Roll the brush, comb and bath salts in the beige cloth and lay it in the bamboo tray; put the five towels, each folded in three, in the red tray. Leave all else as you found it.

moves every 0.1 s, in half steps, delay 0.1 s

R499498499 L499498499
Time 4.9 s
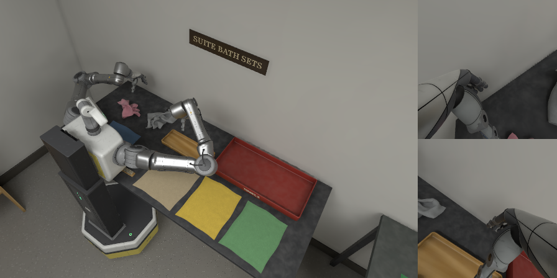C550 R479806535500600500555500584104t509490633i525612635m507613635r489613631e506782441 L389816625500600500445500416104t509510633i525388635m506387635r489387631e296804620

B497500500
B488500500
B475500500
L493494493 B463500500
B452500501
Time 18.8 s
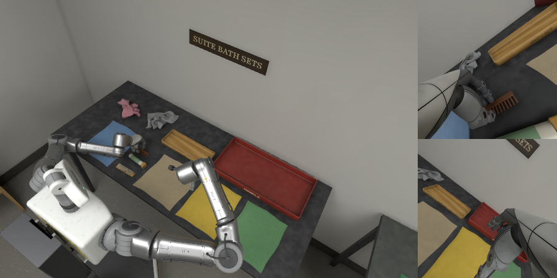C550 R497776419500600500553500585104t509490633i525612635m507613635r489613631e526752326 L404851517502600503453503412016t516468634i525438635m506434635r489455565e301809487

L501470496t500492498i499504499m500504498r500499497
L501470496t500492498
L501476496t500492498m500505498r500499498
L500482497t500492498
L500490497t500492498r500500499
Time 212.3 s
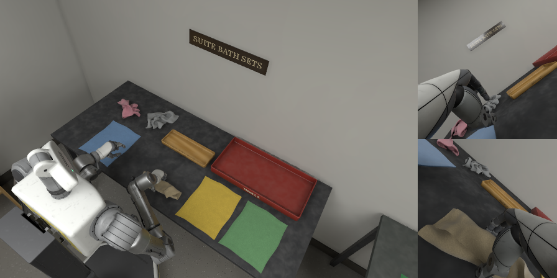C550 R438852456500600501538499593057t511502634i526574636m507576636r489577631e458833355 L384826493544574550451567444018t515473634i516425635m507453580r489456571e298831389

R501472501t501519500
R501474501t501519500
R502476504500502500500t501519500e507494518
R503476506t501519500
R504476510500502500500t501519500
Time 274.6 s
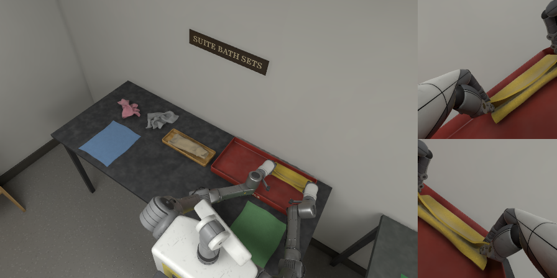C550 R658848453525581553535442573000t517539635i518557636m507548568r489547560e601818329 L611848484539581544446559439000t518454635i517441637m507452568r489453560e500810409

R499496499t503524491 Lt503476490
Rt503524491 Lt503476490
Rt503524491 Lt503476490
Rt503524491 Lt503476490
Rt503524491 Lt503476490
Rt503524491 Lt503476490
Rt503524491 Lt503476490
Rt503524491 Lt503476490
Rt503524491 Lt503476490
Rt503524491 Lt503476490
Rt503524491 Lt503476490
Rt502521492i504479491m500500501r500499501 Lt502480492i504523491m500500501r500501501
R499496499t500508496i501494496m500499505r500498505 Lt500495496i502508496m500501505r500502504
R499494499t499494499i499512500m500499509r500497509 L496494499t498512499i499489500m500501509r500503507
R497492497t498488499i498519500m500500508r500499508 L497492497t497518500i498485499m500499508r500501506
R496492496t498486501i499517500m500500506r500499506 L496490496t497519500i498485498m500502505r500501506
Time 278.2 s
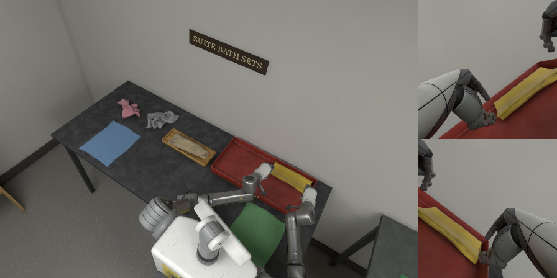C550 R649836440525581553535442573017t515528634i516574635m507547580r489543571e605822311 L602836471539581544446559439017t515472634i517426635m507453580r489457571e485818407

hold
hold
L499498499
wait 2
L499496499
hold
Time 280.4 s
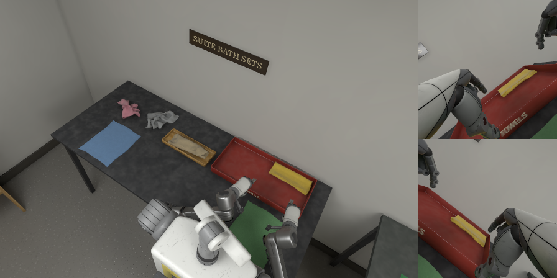C550 R611822402523585547537448577055t511502634i516600636m507547580r489543571e596829281 L563822434535585539443552437055t511498634i516400636m507453580r489457571e453828396

R420508445497500503500e448512459 L422508445497500503500
R434508456497500503500 L437508456
R455506471 L457506470
R473504482 L474504481499500501500
R484502490 L487502490
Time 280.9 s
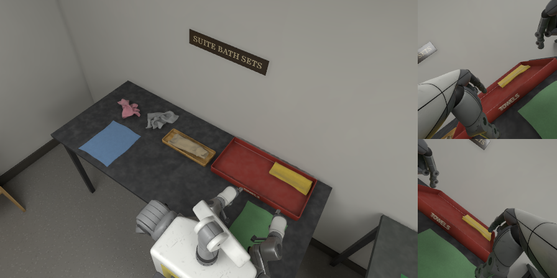C550 R594824390522586545538449578055t511502634i516600636m507547580r489543571e582833271 L547824422534586538443551436055t511498634i516400636m507453580r489457571e436829385

hold
hold
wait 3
R501500499
L500500497
hold
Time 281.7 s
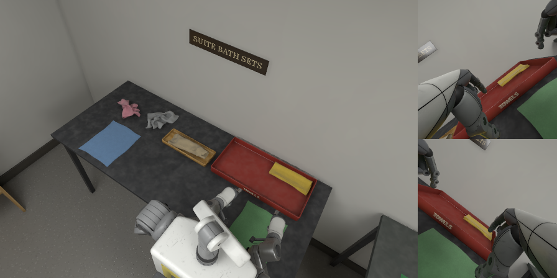C550 R594825390522586545538450578055t511502634i516600636m507547580r489543571e581833270 L546824421534586537442550436055t511498634i516400636m507453580r489457571e434829384

hold
hold
B497499500
B486495500
B472491500
B458487500
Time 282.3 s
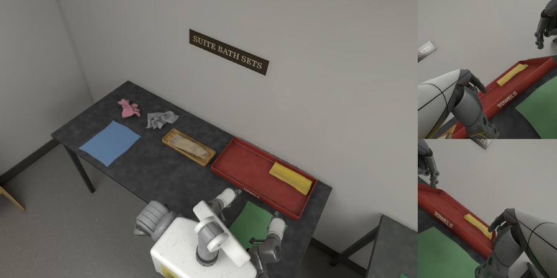C550 R593825387522587545538450578055t511502634i516600636m507547580r489543571e580833267 L545825419533587537442550435055t511498634i516400636m507453580r489457571e434830382

B449484499
B445482499
B447482500
B452484500
B462487500
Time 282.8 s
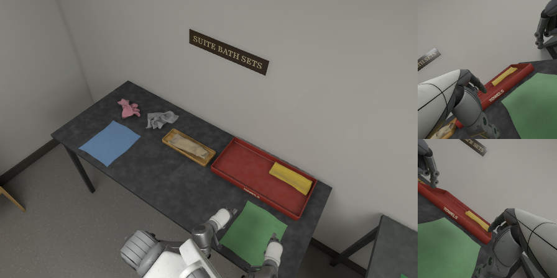C550 R585824358522586545538450578055t511502634i516600636m507547580r489543571e573833241 L538824390534586538442551436055t511498634i516400636m507453580r489457571e427830356

L499500504 B476492500
hold
hold
hold
hold
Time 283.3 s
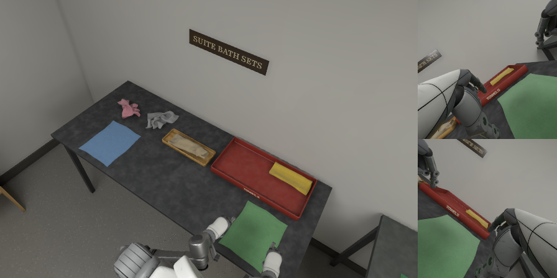C550 R583825351522587545538450578055t511502634i516600636m507547580r489543571e570833231 L536825383534587537442550436055t511498634i516400636m507453580r489457571e424829345

hold
R494506489 L494504489
R491520486 L491520486
R485536478501500499500 L487538479501500499500
R481548468 L482550472
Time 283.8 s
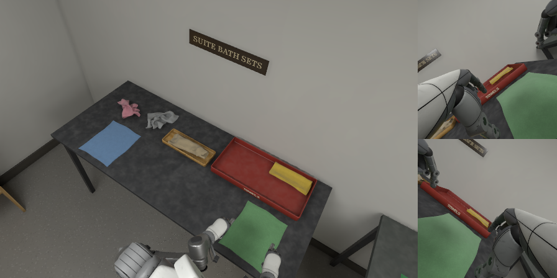C550 R582827349522586545538450578055t511502634i516600636m507547580r489543571e569833228 L535828381534586538442550436055t511498634i516400636m507453580r489457571e422830343

R478562459503500500500 L477560464501500499500e456500450
R475570457504500498500 L476568461503500497500e455496449
R475570460 L478570462e459496450
R478566465503500500500 L481566468501500499500e466496454
R485560472503500500500 L484560476503500497500e474496461
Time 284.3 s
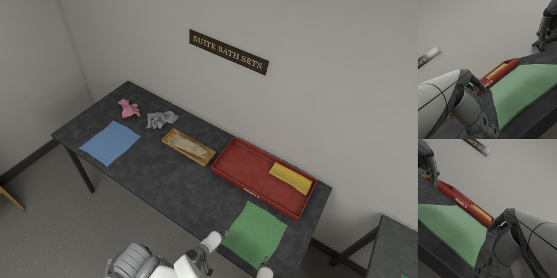C550 R576844339523585547537448577055t511502634i516600636m507547580r489543571e555830212 L529844372535585539443553437055t511498634i516400636m507453580r489457571e412830330

R488554478504500498500 L487554482
R490548485 L491548486501500499500
R493542490 L496540490501500499500
R498534496501500499500 L497534494
R501528499e482500505 L499528499
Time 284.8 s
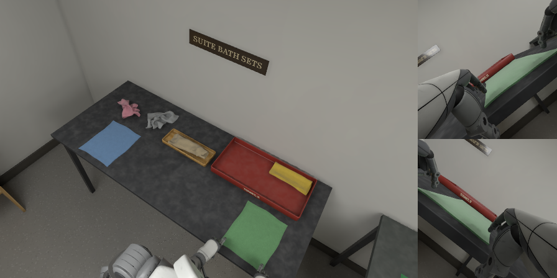C550 R574857335524584549537446575055t511502634i516600636m507547580r489543571e541828206 L527857368536584541444555438055t511498634i516400636m507453580r489457571e408829322

R500522500e490500504 L500522503
R501516501e493502504 L500516503
Re496502504 L501508501
R500504500 L500504500
Ri501499500
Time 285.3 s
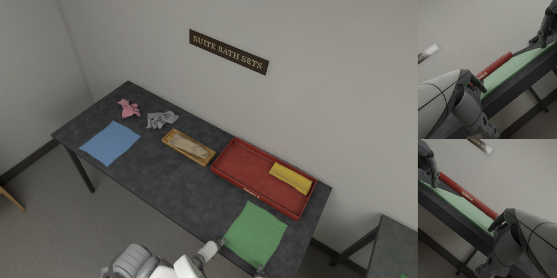C550 R574862335524583549536445575056t511502634i516601635m507547580r489543571e537828207 L527862368536584541444555438056t511498634i516399635m507453580r489457571e408829321

Li501501500
Ri501498500
hold
Ri501497500
R500500500e532500495
Ri500497501e562498490 Li500502501
Ri500497501e578496488 Li500503501
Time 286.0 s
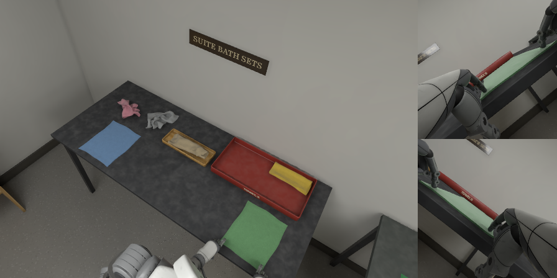C550 R574862335525583549536445575056t511502634i517601635m507547580r489543571e538828207 L527862369536584541444555438056t511498634i517398635m507453580r489457571e408829321

Re575496491
R500502497 L499502499501500499500
R498502496503498500500 L498502496i501503500
R494504492504500498500e493496490 L494504492503500497500i501504500
R491504489508500497500i500496501e490494488 L490506488506500494500
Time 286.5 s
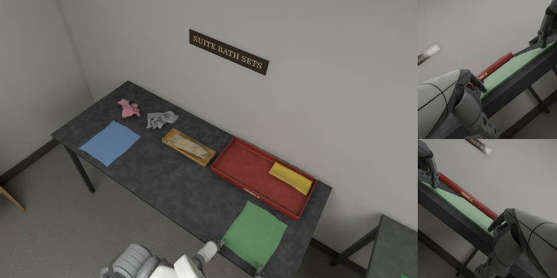C550 R574862335525583551536444574056t511502634i517601635m507547580r489543571e551827205 L527862368537583542445556438056t511498634i516399635m507453580r489457571e408829321

R491504486511500494500e484492485 L488506483508500491500i500504500
R488508483511500494500e481490482 L488508480511500491500
R487512479511500494500e502490480 L487508479512500490500i500504501
R485512481514498494500i500497500e528488480 L485510478511502488500i500504501
R487512479515498493500e546488483 L485510478511502488500
